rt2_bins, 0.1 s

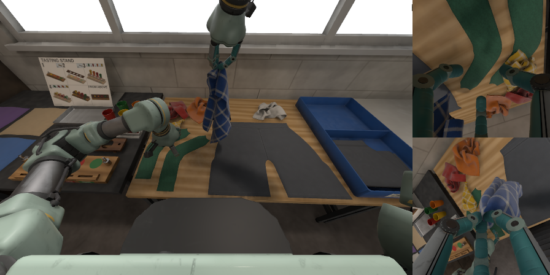R 558 -33 1258, 40 14 -91, -86 -28 -42, 0, tips 0 -6 148, 10 6 148, -4 3 148. L 469 147 964, 30 0 -95, 0 100 0, 62, tips 0 39 147, 34 -19 147, -34 -19 147. Base. Head 0 49. Camera 105 1 1429, 66 0 -75, 0 -100 0

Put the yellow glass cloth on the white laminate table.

0 128 128 128 128 128 128 196 128 128 128 128 128 128 128 128 128 142 132 128 128 128 128 143 128 128 128 128 128 128 128 128 128 128 128 128 128 128
